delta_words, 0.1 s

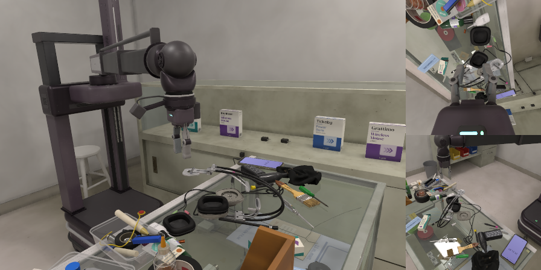R -53 190 573, -1 100 0, -51 0 86, 34. Camera 396, -1 26 97, 100 3 0

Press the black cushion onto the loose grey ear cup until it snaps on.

R down 28
